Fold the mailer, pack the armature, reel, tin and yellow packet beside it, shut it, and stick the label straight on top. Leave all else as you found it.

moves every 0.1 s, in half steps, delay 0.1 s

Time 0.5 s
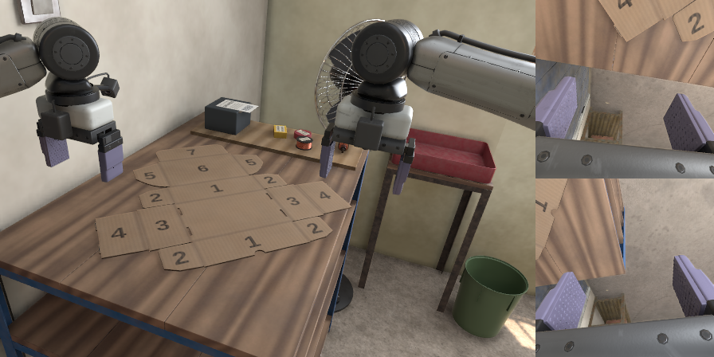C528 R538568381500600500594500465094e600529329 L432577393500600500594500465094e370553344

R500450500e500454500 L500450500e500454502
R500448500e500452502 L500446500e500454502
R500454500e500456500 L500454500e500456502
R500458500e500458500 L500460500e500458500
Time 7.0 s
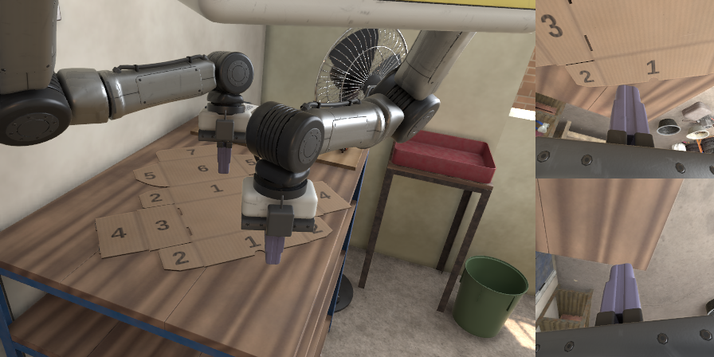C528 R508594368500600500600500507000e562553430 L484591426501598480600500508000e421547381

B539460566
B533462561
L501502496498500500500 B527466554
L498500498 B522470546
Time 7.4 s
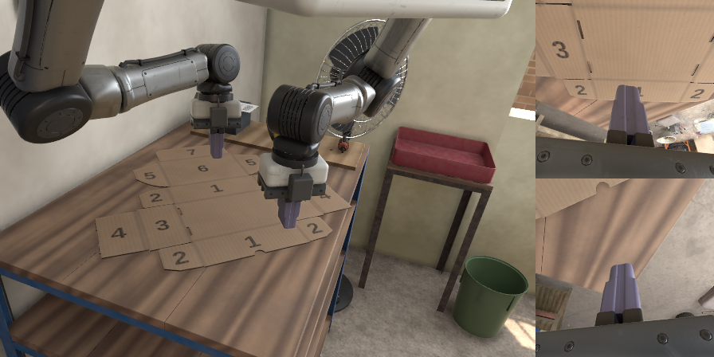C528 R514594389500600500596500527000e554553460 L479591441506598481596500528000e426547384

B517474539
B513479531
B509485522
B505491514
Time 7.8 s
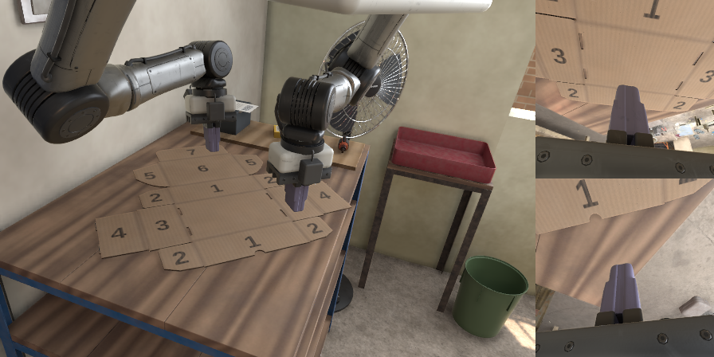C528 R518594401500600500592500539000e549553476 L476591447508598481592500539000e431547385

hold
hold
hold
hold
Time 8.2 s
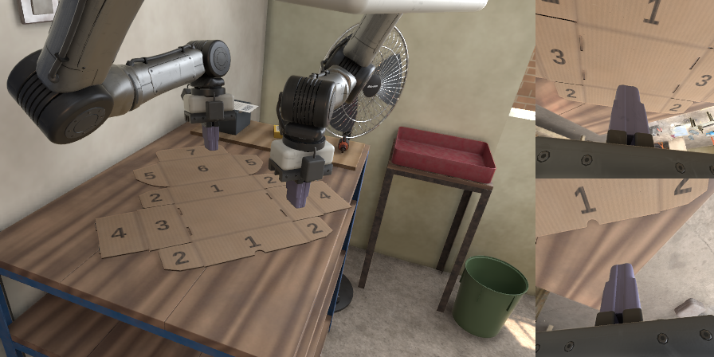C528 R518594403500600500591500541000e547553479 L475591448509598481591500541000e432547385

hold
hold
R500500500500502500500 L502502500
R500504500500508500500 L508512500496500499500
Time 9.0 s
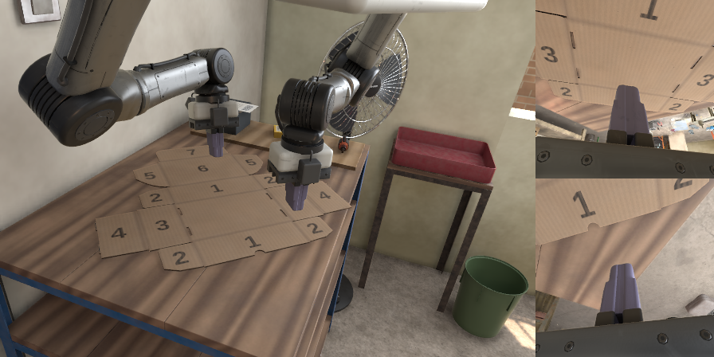C528 R517595403500600500596500529000e551555477 L479596448511596475591500541000e436548387

R494532499500566500500 L556580495474498488500
R492534498500570500500e574528448 L546576495478500489500
R492534498500570500500e595532424 L534564495485500493500
R493534496500570500500e601526406 L519548496493500496500
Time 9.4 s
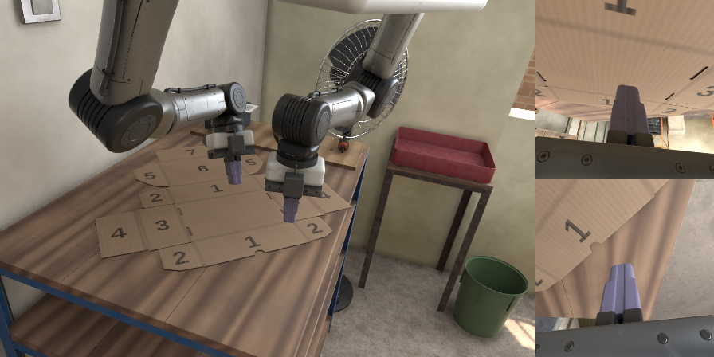C528 R516602403500600500598500483000e562560469 L490613447519589458591500542000e449552394

R492534498500570500500e595518397 L506532499
R492534500502570502500e584508389 L500520500
R492532498502568502500e571500384 L500514500
R495528497500560500500e553494390
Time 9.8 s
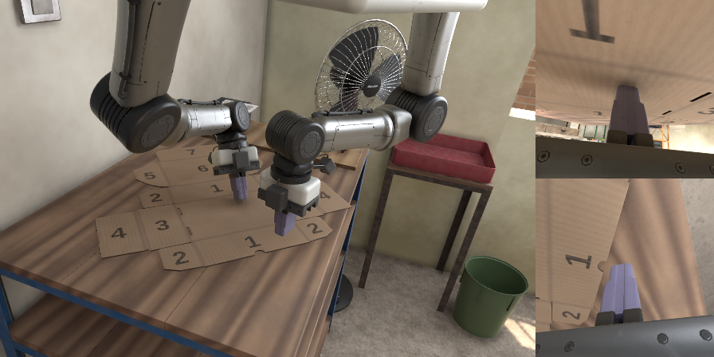C528 R514609402500600500576500436000e582564448 L493621446521587455591500542000e454553396

R496524499500552500500e539490402
R496518501502538502500e524490421
R498510500502524500500e516490440
R500504502e507494467
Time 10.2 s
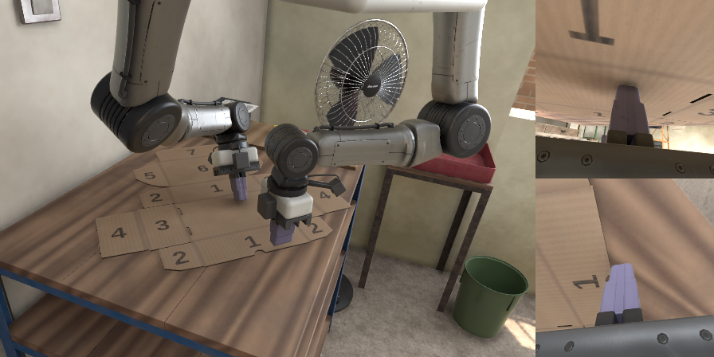C528 R513615402500600499546499411000e591562427 L493621446521587455591500542000e454553396

hold
R500500502
hold
R500500500
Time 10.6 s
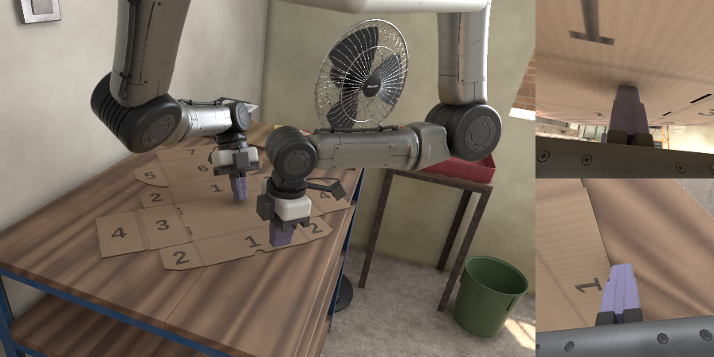C528 R513616402500600500542500409000e592561423 L493621446521587455591500542000e454553396

R500506500e502498492 L500510498
R500516500e503496484 L500512498
R500526500e503494476 L501514496
R500532502e502494470 L501516496
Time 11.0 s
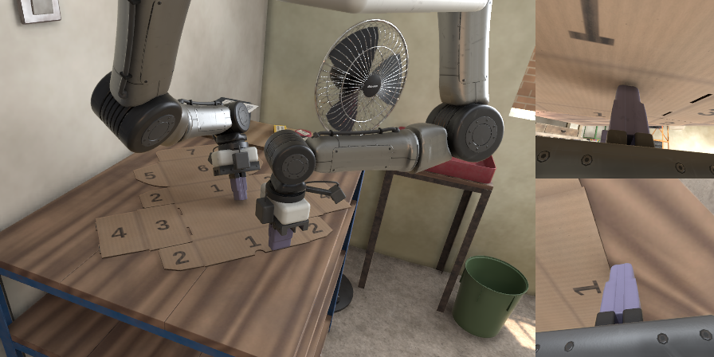C528 R513618402500600500543500410000e592561421 L493621446521587455591500542000e454553396

R502530500e501494474
R502522500e500496480
R499510506e499496484 L501516494
R496502511e498498487 L502516492
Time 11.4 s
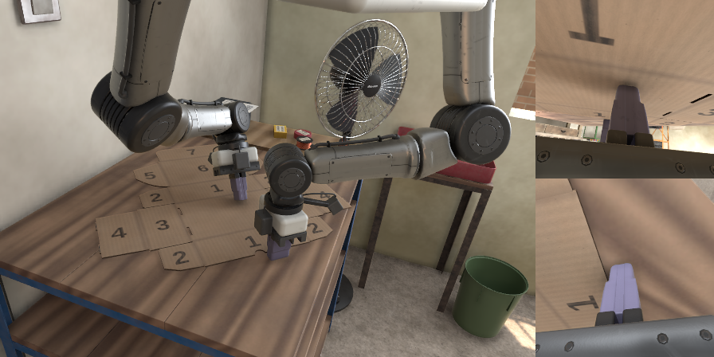C528 R513624402500600500543500410000e591560416 L493621446521587455591500542000e454553396

R495500515e498498487 L504516491
R496500511e499498485
R498498508e499496484
R498496508e499494484
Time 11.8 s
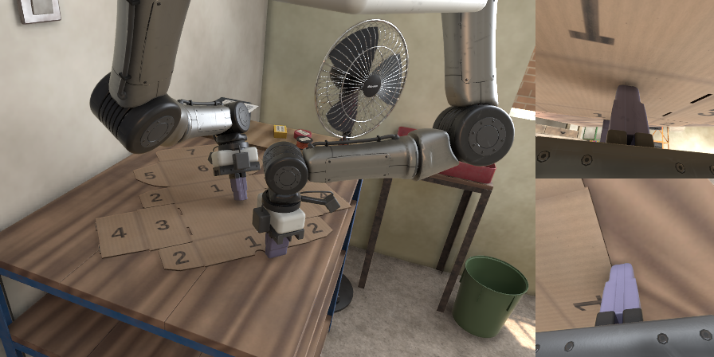C528 R512624404501600499543499410000e591559413 L493621446520587455591500542000e454553396

R498494508e500494482
R498490508e502494482
R498484508e502492480
R496480507e502492480
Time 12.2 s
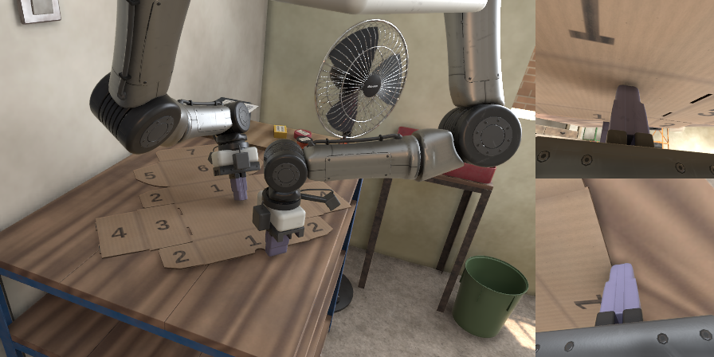C528 R512622404501600499543499410000e591558408 L493621446520587456591500542000e454553396

R496476509e502492480
R496472511e500492482
R495470515e500494488
R492470517e499500496
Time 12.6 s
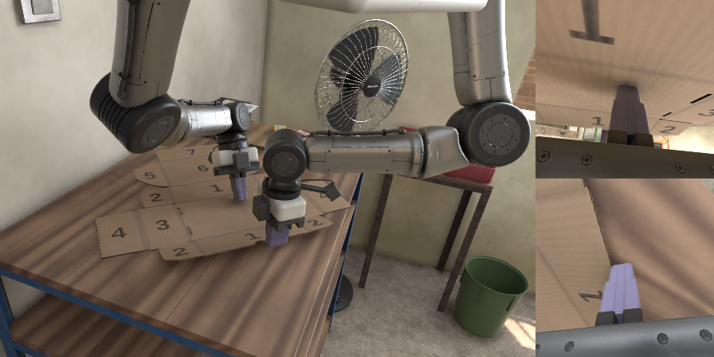C528 R512617405501600499543499410000e591556404 L493621446520587456591500542000e454553396

R492472519e498502502
R492478519
R499494504 L502516492
R507514487 L501516494
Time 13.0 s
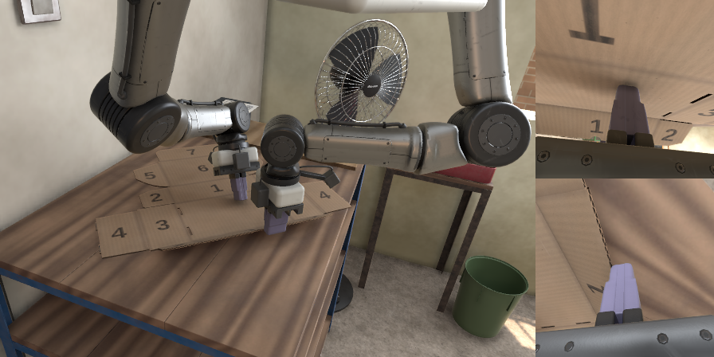C528 R510612407501600499543499410000e591556403 L493621446520587456591500542000e454553396

R510540480
R510558480
R508544489e498504508
R502516498
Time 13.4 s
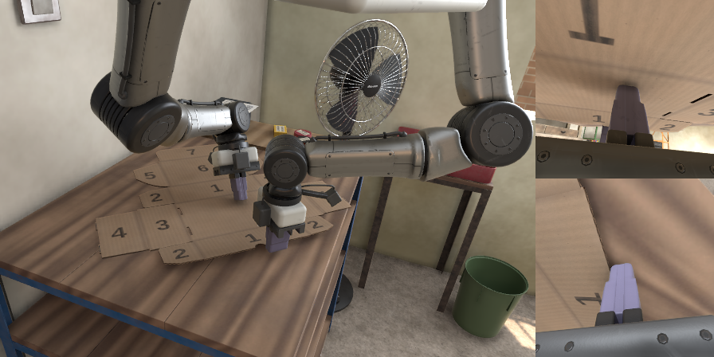C528 R512622404501600500543500409000e591555402 L493621446521587455591500542000e454553396

R498496508
R496484511
R495474515
R494468517
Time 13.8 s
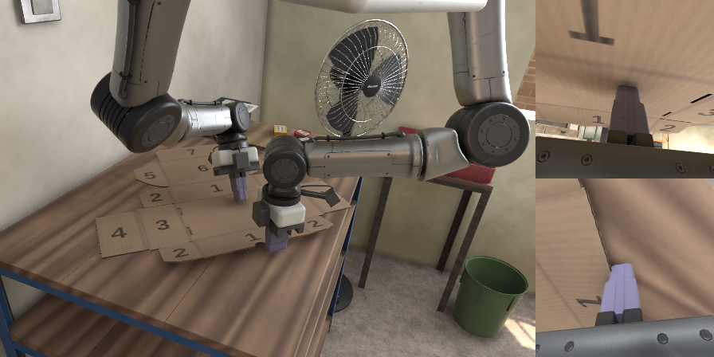C528 R512620405501600500542499409000e591556403 L493621446521587455591500542000e454553396

R491466523
R488466528e494506511 L501516494
R485468534
R482472537
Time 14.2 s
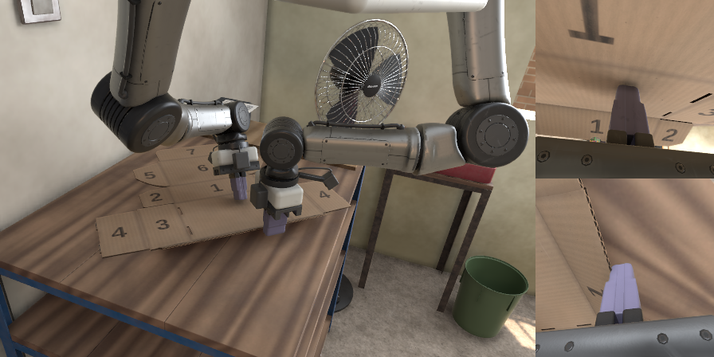C528 R510613409501600499542499409000e591556404 L493621447520587456591500542000e454553396

R481478541
R479482545502500502500
R478490549
R479498545504500503500e482514529
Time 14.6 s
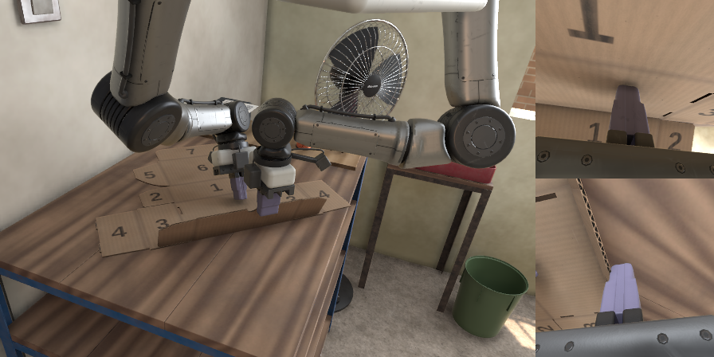C528 R506608417500600500542499409000e588557406 L493621447520587456591500542000e454553396

R481504545519500508500
R481510545534500515500
R483518543537498518500
R483526541536498515500
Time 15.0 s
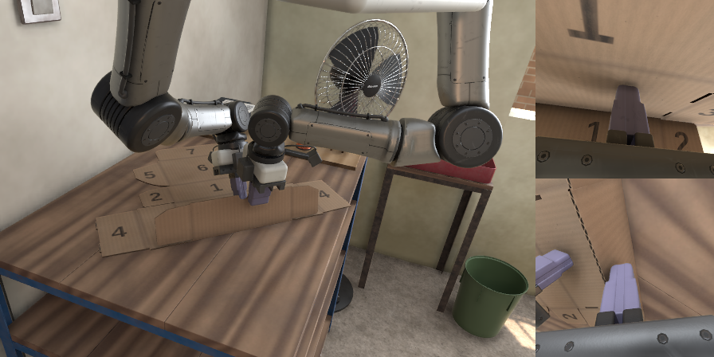C528 R501609426493599515541517411000e586559411 L493621447520587456591500542000e454553396

R485532536528500512500
R488534528520500510500
R492532521511500506500
R495526513
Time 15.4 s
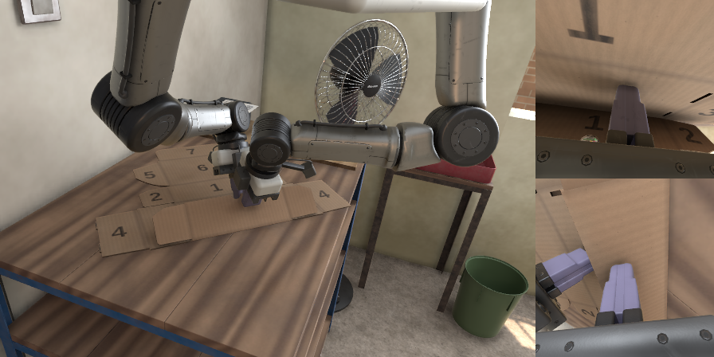C528 R498614433484593533540537416000e587560414 L493621447520587456591500542000e454553396

R498520508
Re495502495
hold
hold
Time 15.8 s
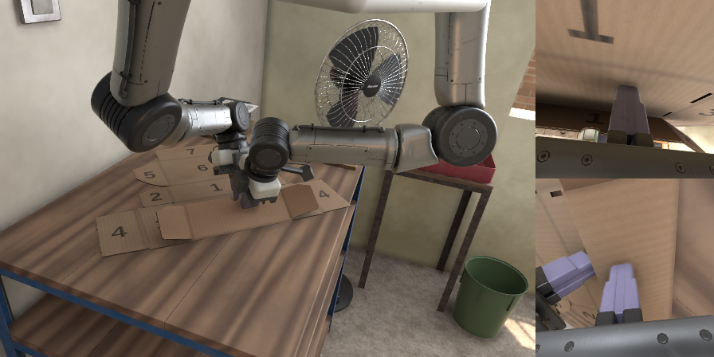C528 R498616434484593534539538416000e586561415 L493621447520587456591500542000e454553396

hold
R502508500
R506494491e504492480
R513476478
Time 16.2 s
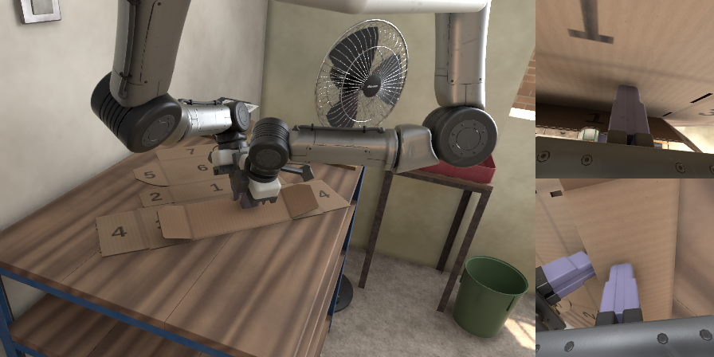C528 R498616434484593534539538416000e586561414 L493621447520587456591500542000e454553396

R520468461489500494500
R524468454480500490500
R517480469485500493500
R507492487
